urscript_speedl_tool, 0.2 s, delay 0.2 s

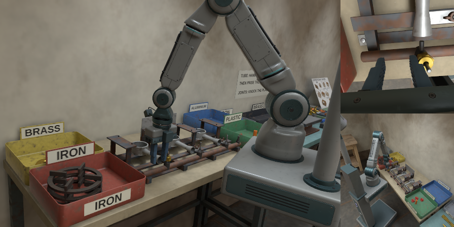R -3 422 941, -1 100 1, 73 0 69, 38. Base. Camera 470, 2 26 97, 100 -9 0

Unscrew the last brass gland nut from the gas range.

speedl(in_tool([0.018, 0.077, 0.000, 0.00, 0.00, 0.00]), a=5)
rq_move(167)
set_base([0.000, 0.000, 0.00])
